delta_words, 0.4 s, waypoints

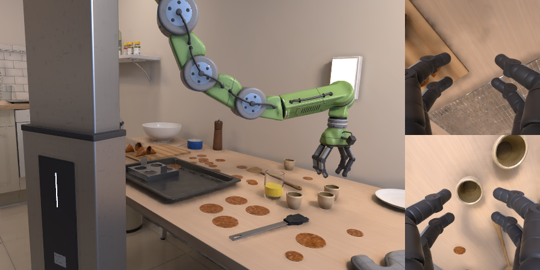R 439 276 983, 0 100 1, -98 0 -19, 53, tips 18 -34 146, 18 34 147, -18 34 147, -18 -34 147. L -446 253 1488, 0 100 0, -99 0 -12, 56, tips 18 36 146, 18 -36 147, -18 -36 147, -18 36 147. Base. Camera 372, 1 17 99, 100 -3 0

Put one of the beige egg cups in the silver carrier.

R right 5 down 51 tipaway 0 close 3t500502500i500497500m500497500r500503500 L right 0 open 1t500500500i500500500m500500500r500500500 B500500500
